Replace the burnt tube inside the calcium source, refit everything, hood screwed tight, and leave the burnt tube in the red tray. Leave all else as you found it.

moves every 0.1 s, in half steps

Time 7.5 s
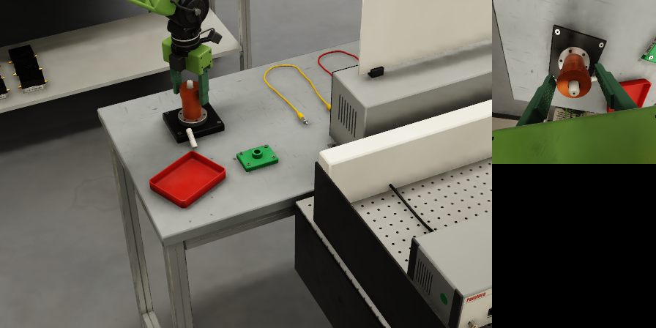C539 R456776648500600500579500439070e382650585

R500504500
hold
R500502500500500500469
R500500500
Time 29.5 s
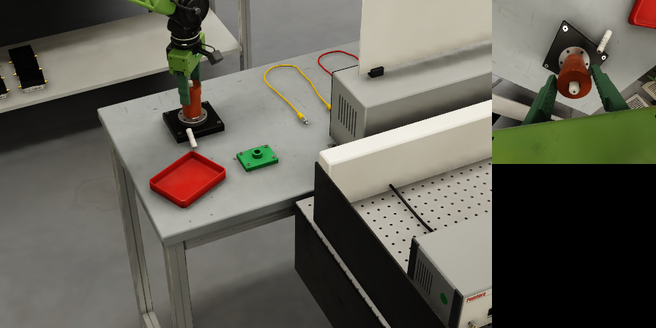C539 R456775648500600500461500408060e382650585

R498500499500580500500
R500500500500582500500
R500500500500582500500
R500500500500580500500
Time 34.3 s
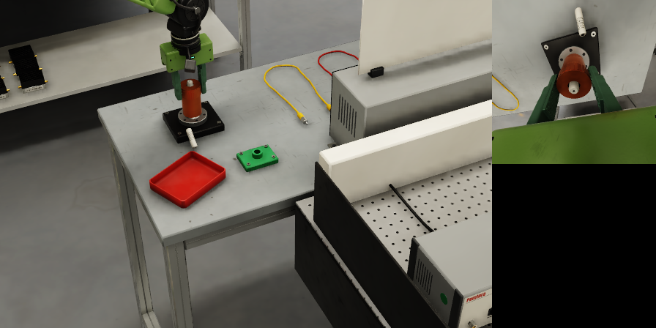C539 R456775648500600500412500453049e382649585

R500490500500418500500
R500490500500420500500
R500490500500420500500
R500490500500418500500
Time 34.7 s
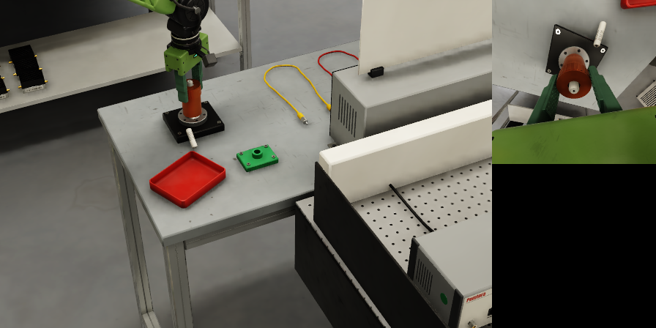C539 R456775648500600500454500411049e382649585

R500488500500418500500
R500488500500418500500
R500486500500418500500
R500494500500422500500
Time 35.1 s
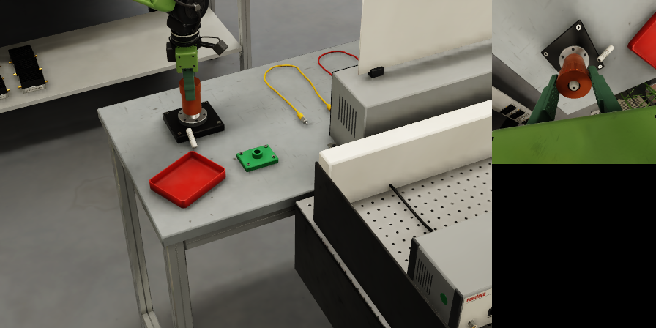C539 R456773648500600500505500400049e381649584

R500496500500436500500
R498494499500454500500
R498496499500474500500
hold
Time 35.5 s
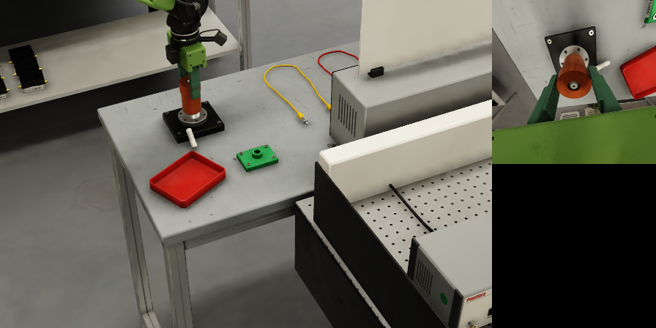C539 R456772648500600500547500412049e381648584

hold
hold
R500480500
R500460500
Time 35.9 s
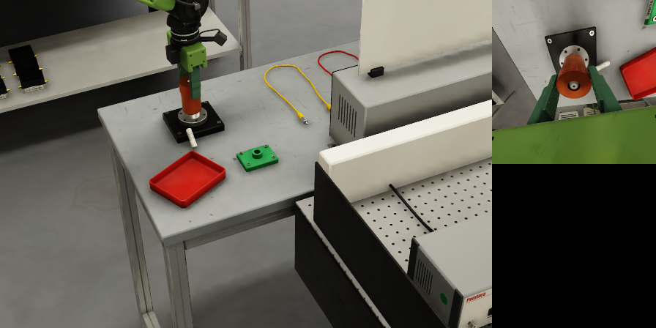C539 R456772648500600500547500412049e381648584

R500432500
R500416500
R500410500
R502420501
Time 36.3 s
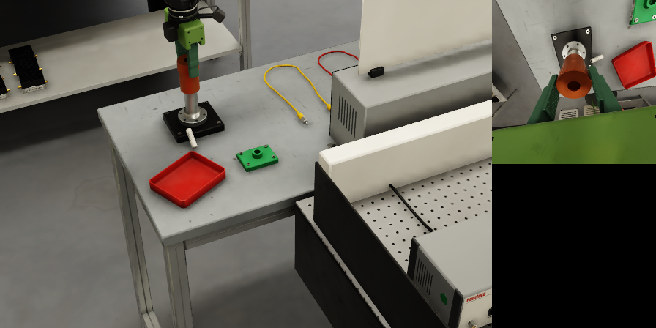C539 R456755648500600500547500412049e376643580

R515444507
R528466516500502500500
R549492529500510500500
R567514539500516500500
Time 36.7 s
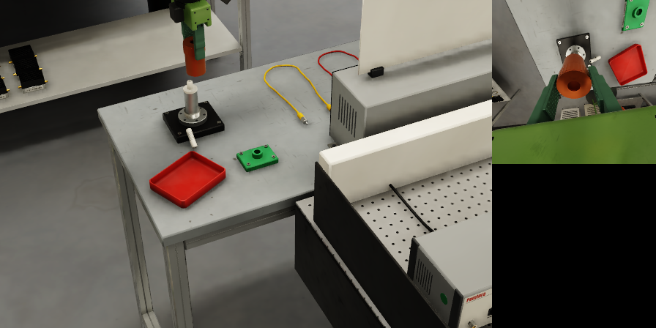C539 R462747651500600500545500410049e379645581

R577538545500522500500
R577554545500526500500
R568568540500528500500
R560580535501526498500
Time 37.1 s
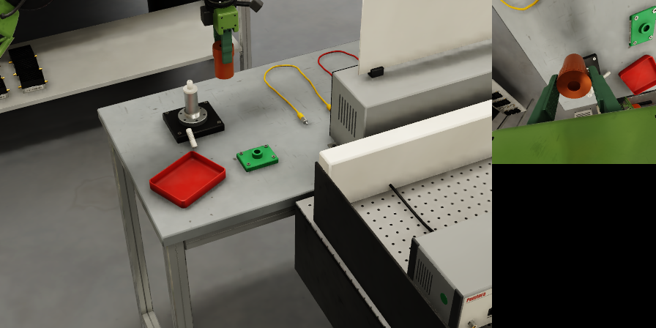C539 R478758660499600500528500404049e392662590

R546592526501524498500
R533594520498522499500
R519584511498514499500
R506566505501506498500
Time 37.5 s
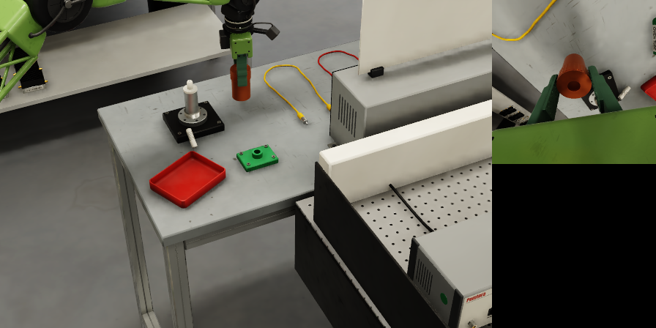C539 R486778665500600499513499401049e401677596

R500540500
R500522500
R500510500
R498502499
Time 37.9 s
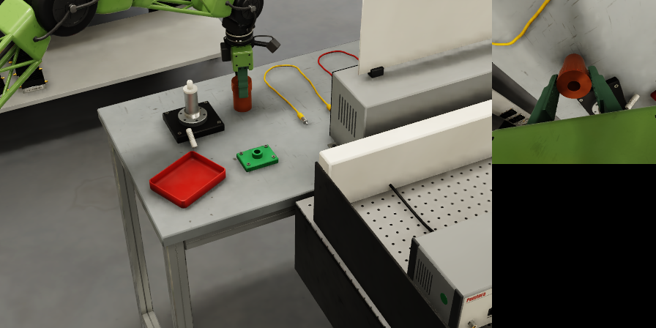C539 R486784665500600500512500401049e402679597

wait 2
R500498500
hold
R500500500500500500517
hold
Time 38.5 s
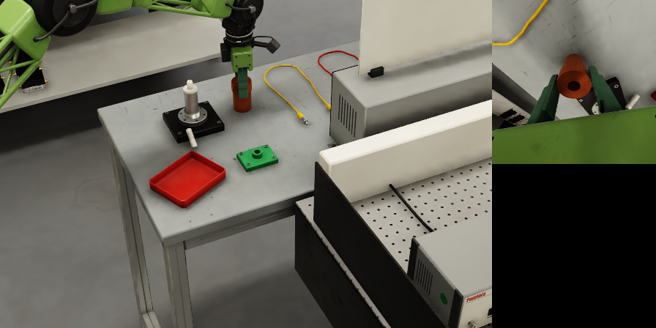C539 R486784665500600500512500401050e402679597

R500498500
R500496500
R500494500
R500482500
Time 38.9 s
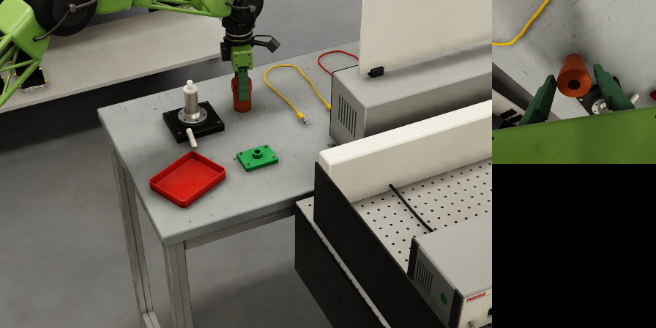C539 R486784665500600500512500401067e402678597

R497468500
R494454498
R490450494
R473450485501500490500
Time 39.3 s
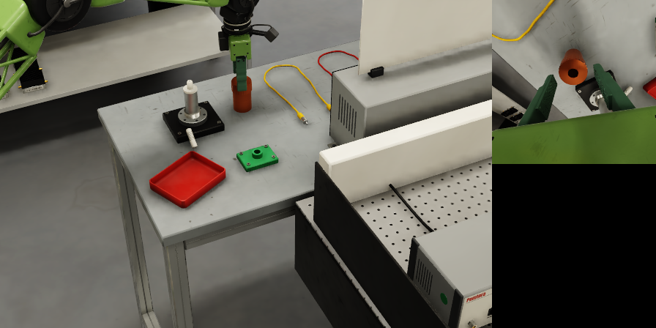C539 R485777664500600500512500401067e399674595

R456450478504498480500
R447452473506496471500
R454462471506496465484
R457468474506496463500
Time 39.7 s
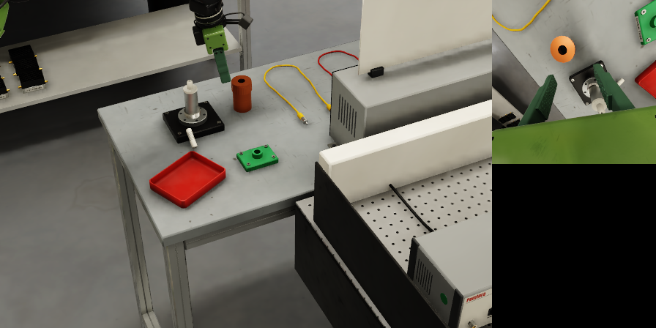C539 R475766659520598504514501401064e384654588

R454470477506496463500
R457476477506496465500
R458480478506496468500
R463486479505496473500
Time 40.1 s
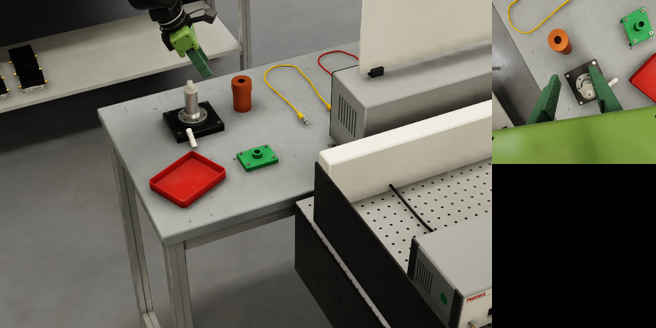C539 R466761654544589509518501402051e369639582

R466492481504496477500
R472498484503496479500
R475500486503498481500
R478502489501498483500
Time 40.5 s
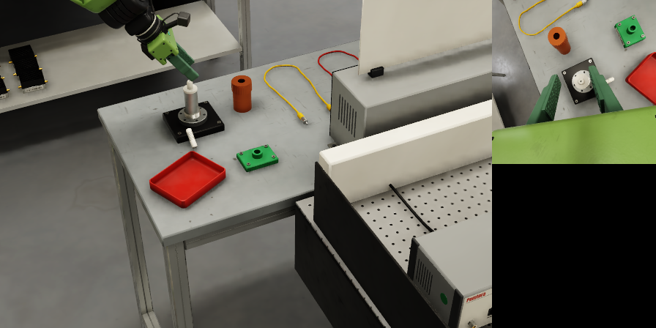C539 R459760651557581513521501402051e361633580

R481506489503498484500
R479510490503498484500
R481518489503498484500
R484526491502498486500
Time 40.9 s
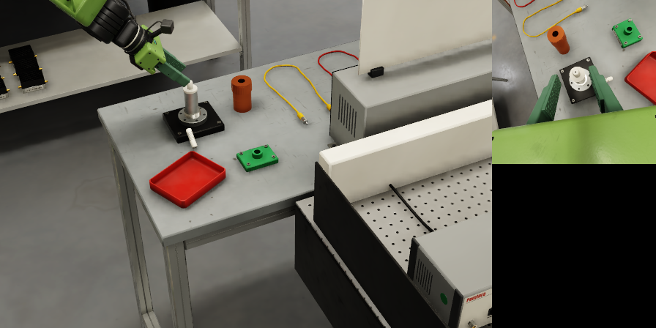C539 R454762648566573515522500403051e358632580

R487534494502500488500
R491536495502500491500
R494532498
R498522499500500497500
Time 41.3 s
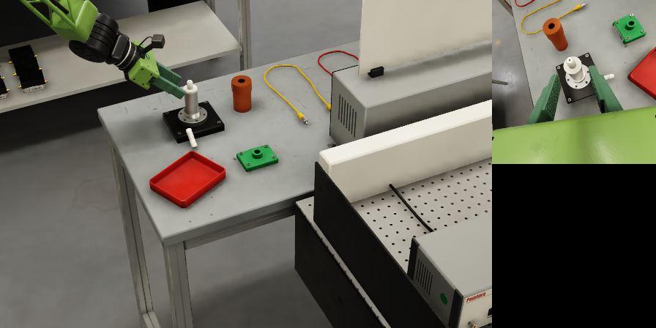C539 R452768647571569516523500403051e359635584

R500512500
R500506500
hold
hold
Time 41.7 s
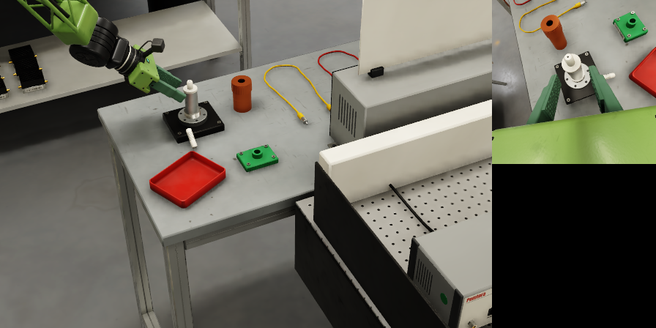C539 R452771647571568516523500403051e360636585

hold
R510512503
R522524505
R529534506
